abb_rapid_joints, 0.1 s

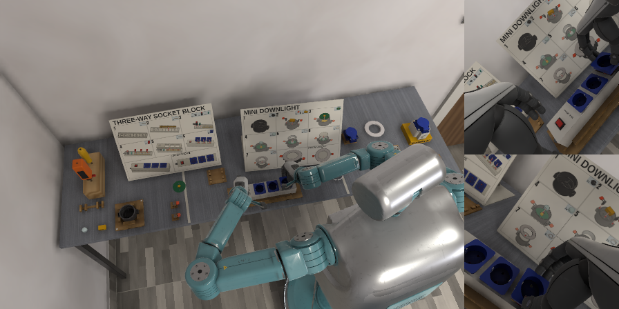R joints 63 -2 -86 93 21 -96 104, 429 104 93, -1 16 -99, 98 -21 -4, 37, tips 16 20 125, 21 72 125, 4 73 125. L joints 43 83 -54 131 52 -49 38, 411 304 154, 1 0 -100, -94 34 0, 66, tips 15 -6 124, 21 -87 125, 4 -88 125. Torso joints 320. Base. Camera -141 499 1498, 47 -14 -87, -36 -93 -4
T_ROB_R: MoveAbsJ [63.1,-2.1,-86.3,92.9,21.0,-95.6,103.6], vmax, fine, tool0;
T_ROB_R: g_MoveTo 37.3;
T_ROB_R: Set_thumb [15.9,20.1,124.6];
T_ROB_R: Set_index [21.2,71.6,125.0];
T_ROB_R: Set_middle [4.0,73.1,125.1];
T_ROB_L: MoveAbsJ [43.4,82.6,-54.4,131.1,51.8,-49.4,37.6], vmax, fine, tool0;
T_ROB_L: g_MoveTo 66.0;
T_ROB_L: Set_thumb [15.4,-6.5,124.2];
T_ROB_L: Set_index [21.5,-87.2,125.4];
T_ROB_L: Set_middle [3.8,-87.6,124.8];
Set_torso [320.1];
Set_base [0.0,0.0,0.0];

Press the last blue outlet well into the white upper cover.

T_ROB_R: MoveAbsJ [64.0,-0.9,-84.5,91.3,26.8,-93.0,102.9], vmax, fine, tool0;
T_ROB_R: g_MoveTo 22.6;
T_ROB_R: Set_thumb [17.2,33.9,121.9];
T_ROB_R: Set_index [20.9,64.1,123.4];
T_ROB_R: Set_middle [4.0,70.3,124.2];
T_ROB_L: MoveAbsJ [43.3,82.5,-54.5,131.0,51.6,-49.3,37.6], vmax, fine, tool0;
T_ROB_L: g_MoveTo 65.8;
T_ROB_L: Set_thumb [15.4,-6.1,124.2];
T_ROB_L: Set_index [21.2,-87.9,125.4];
T_ROB_L: Set_middle [3.9,-88.0,124.6];
Set_torso [321.3];
Set_base [0.0,0.1,0.0];
